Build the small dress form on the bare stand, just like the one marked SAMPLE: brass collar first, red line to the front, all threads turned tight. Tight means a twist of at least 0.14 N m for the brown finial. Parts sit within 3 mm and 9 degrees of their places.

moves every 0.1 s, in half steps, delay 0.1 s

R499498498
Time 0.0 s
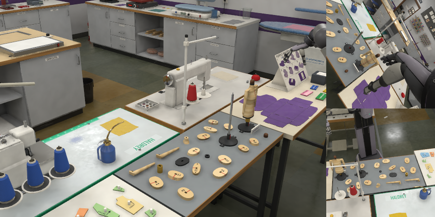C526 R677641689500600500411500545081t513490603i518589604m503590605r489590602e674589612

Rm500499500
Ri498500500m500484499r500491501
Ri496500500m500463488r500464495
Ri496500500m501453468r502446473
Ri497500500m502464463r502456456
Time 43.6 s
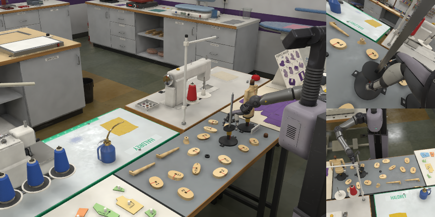C526 R596733680472590468427502568050t513497605i513581605m505537561r492534554e692668655

R523430521500522500500
R529412526500532500500
R531404527500542500500
R533402524500546500500
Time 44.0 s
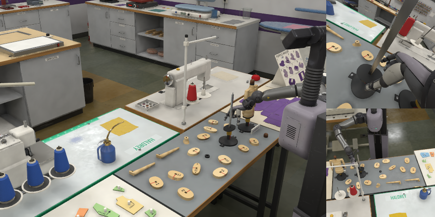C526 R599724683469590470434502575051t513496605i513583605m505536562r492534555e696664654

R533402524501548502500
R533402524501550502500
R532402522501550502500e526476488
R529404521501550502500e520478490
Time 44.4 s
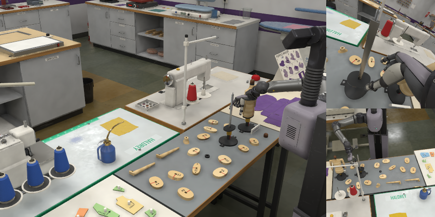C526 R604709687462590479454502589051t513496605i513583605m505536562r492534555e702658652

R530408518501550502500e516482492
R528410517501550502500
R530412517501550502500
R530414517501550502500
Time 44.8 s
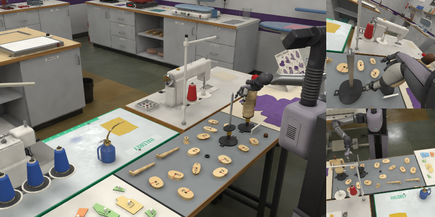C526 R610693691457590492483501599051t513496605i513583605m505536562r492534555e705654650

R529414515501550502500
R528416513501550502500
R526418512501550502500
R526420512501550502500
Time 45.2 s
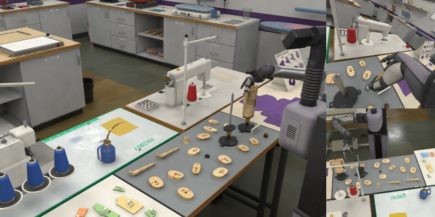C526 R614681694455589502507501600051t513496605i513583605m505536562r492534555e705650650

R525422510501550504500
R527424509501550504500
R526424507501548504500
R525426510501544504500
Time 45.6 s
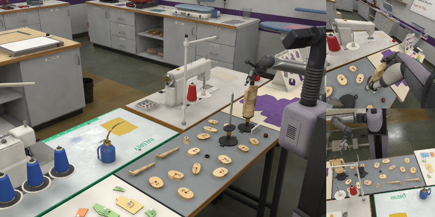C526 R618669697456588515534501594051t513496605i513583605m505536562r492534555e702645650

R522432509501536504500
R518442508503526501500
R513460506
hold
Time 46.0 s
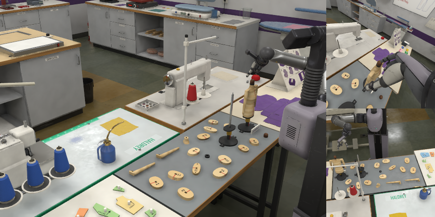C526 R622657699459587525554501584051t513496605i513583605m505536562r492534555e699639650

R502490499
hold
R499498496500500500500
hold
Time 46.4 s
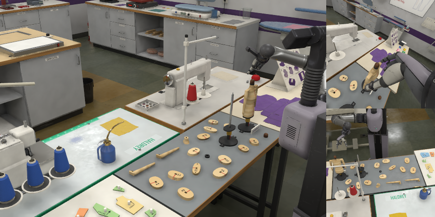C526 R623656699459587526555501583051t513496605i513583605m505536562r492534555e698639650

hold
R499498498 B500504506
B499511516
B499520528
B498528539
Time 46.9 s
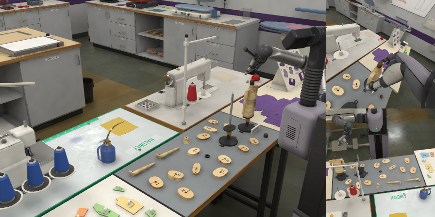C526 R617656697458587525553501585051t513496605i513583605m505536562r492534555e695639650

B497535549
B496541558
B495546565
B494550571
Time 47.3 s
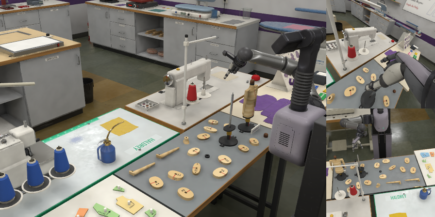C526 R582656679455587518539501592051t513496605i513583605m505536562r492534555e669639646

B494553576
B494555579
B494555579
B493555578
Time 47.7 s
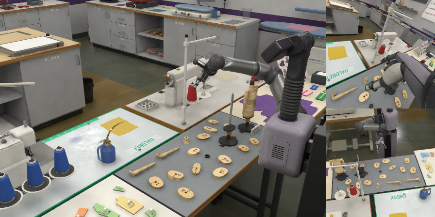C526 R537656645452588508517501598051t513496605i513583605m505536562r492534555e631639632

B494553576
B494550572
B495545565
B496540557
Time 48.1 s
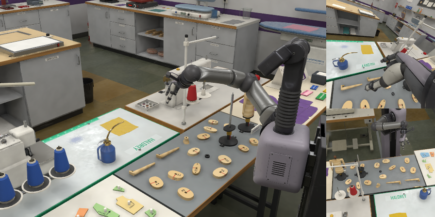C526 R503656602452588497495501600051t513496605i513583605m505536562r492534555e597639610

B497534548
B498527539
B499519528
B499511516
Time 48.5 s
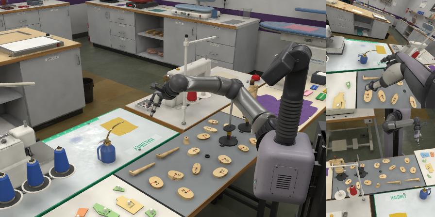C526 R487656572453588491482501598051t513496605i513583605m505536562r492534555e577639591

hold
hold
hold
hold
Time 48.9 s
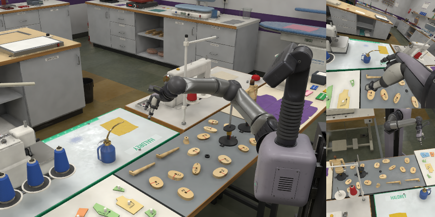C526 R486656569453587489480501598051t513496605i513583605m505536562r492534555e574639587

hold
hold
hold
hold
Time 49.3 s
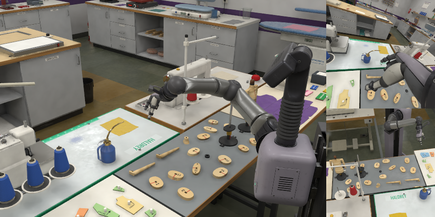C526 R486656569453587490480501598051t513496605i513583605m505536562r492534555e574639588

R503524501500508500500
R503550503500516500500
R505578507501530497500
R504594509501540497500
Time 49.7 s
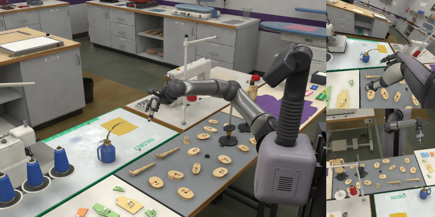C526 R486660570452587492485501599051t513496605i513583605m505536562r492534555e574640588

R504606511501546497500
R504612511501550497500
R505616513500552500500
R507618512500552500500e458542484
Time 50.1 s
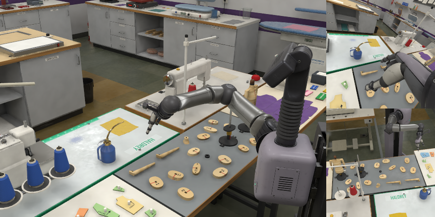C526 R486676572453588504509501600051t513496605i513583605m505536562r492534555e569643587

R509620514500552500500e457548482
R509620514502552499500e455540476
R511620511503552501500e456536474
R511620511503552501500e457536471
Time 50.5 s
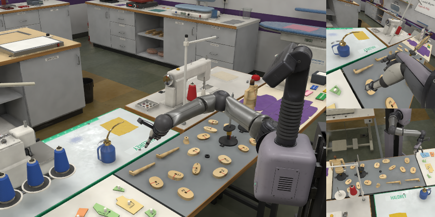C526 R488698575457588518540501592051t513496605i513583605m505536562r492534555e561651583

R512620510503552501500e456540467
R513620512503552503500e454536462
R513618512503552503500e456546461
R515616511503552503500
